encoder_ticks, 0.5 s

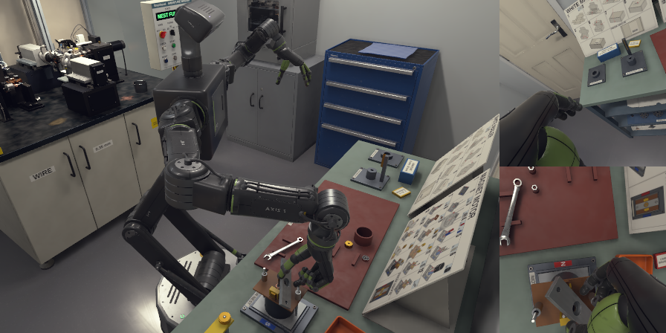R joints 103 72 -109 74 95 -93 -18, 379 -529 125, -68 -20 -71, 66 26 -71, 24, tips 15 20 124, 15 74 125, 6 44 74, -10 40 66, -21 39 60. L joints 82 83 -39 137 91 -98 52, 333 302 306, 0 0 -100, -100 0 0, 96, tips 15 12 123, 21 -106 124, 4 -106 125, -13 -107 122, -28 -104 102. Torso joints 436. Base. Camera 376 -1083 775, -13 84 -53, 99 15 -1
3216,2869,810,2889,3132,991,1840,24,15,20,124,15,74,125,6,44,74,-10,40,66,-21,39,60,2981,2987,1599,3601,3079,934,2635,96,15,12,123,21,-106,124,4,-106,125,-13,-107,122,-28,-104,102,436,0,0,2048

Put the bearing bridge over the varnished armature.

3207,2886,809,2905,3130,1006,1839,24,15,19,124,15,74,125,6,44,74,-11,40,66,-21,39,60,2981,2987,1598,3601,3078,934,2635,96,15,12,123,21,-106,124,4,-106,125,-13,-107,122,-28,-104,102,436,0,0,2048
